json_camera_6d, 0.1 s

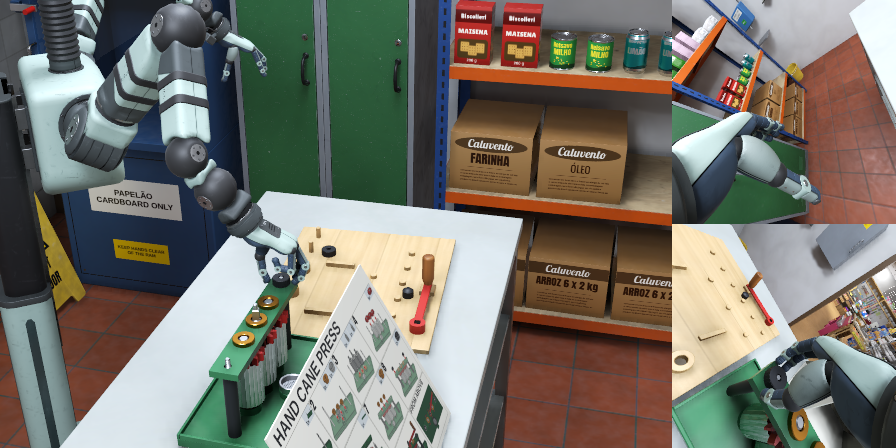R -94 91 1651, 3 89 46, 100 -2 -2, 36, tips 13 14 105, 20 63 105, 5 63 105, -8 34 55. L -225 -364 2341, 2 88 47, -93 19 -31, 81, tips 13 10 103, 18 -89 104, 3 -89 105, -11 -90 102. Base. Camera 1013, -3 -88 -47
{"right": {"position": [-0.094, 0.091, 1.651], "rotation": [0.009, -0.463, 0.886, 1.000, -0.022, -0.022], "gripper": 0.036, "thumb": [0.013, 0.014, 0.105], "index": [0.020, 0.063, 0.105], "middle": [0.005, 0.063, 0.105], "ring": [-0.008, 0.034, 0.055]}, "left": {"position": [-0.225, -0.364, 2.341], "rotation": [0.359, 0.427, -0.830, -0.933, 0.186, -0.308], "gripper": 0.081, "thumb": [0.013, 0.010, 0.103], "index": [0.018, -0.089, 0.104], "middle": [0.003, -0.089, 0.105], "ring": [-0.011, -0.090, 0.102]}, "base": [0.000, 0.000, 0.000]}

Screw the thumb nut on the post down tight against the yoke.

{"right": {"position": [-0.096, 0.092, 1.650], "rotation": [-0.469, -0.399, 0.788, 0.883, -0.243, 0.402], "gripper": 0.037, "thumb": [0.013, 0.014, 0.105], "index": [0.020, 0.063, 0.105], "middle": [0.005, 0.063, 0.105], "ring": [-0.008, 0.034, 0.054]}, "left": {"position": [-0.226, -0.364, 2.339], "rotation": [0.360, 0.427, -0.830, -0.933, 0.187, -0.308], "gripper": 0.081, "thumb": [0.013, 0.010, 0.103], "index": [0.018, -0.089, 0.104], "middle": [0.003, -0.089, 0.105], "ring": [-0.011, -0.090, 0.102]}, "base": [0.000, 0.000, 0.000]}
